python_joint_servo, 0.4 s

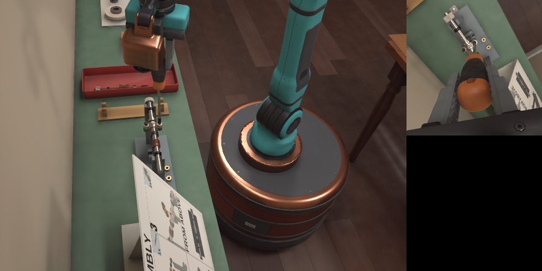R joints -21 1 76 0 103 -38, 599 213 1178, -1 0 -100, -86 51 1, 31. Camera 783 827 1684, -29 -59 -75, -93 36 8
arm.servo_j([-0.375, 0.015, 1.324, 0.006, 1.806, -0.661])
arm.gripper.move(0.031)

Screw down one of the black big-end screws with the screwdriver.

arm.servo_j([-0.385, 0.011, 1.330, -0.002, 1.797, 0.360])
arm.gripper.move(0.000)
